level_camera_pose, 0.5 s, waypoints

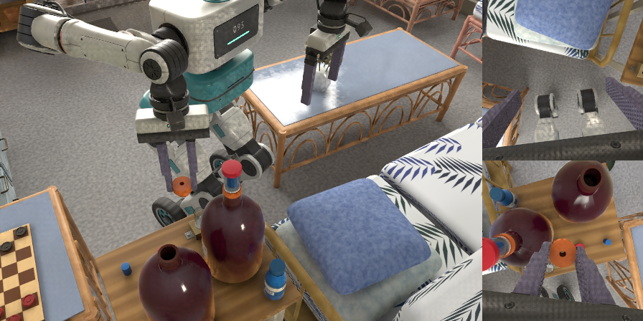R -117 597 516, 3 99 -17, -99 1 -12, 37. L 211 589 844, 0 100 0, -62 0 -78, 128. Base. Camera 1539, 0 72 70, 100 -1 0
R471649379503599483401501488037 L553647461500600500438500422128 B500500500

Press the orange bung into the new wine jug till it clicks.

R466646346499598483400500503027
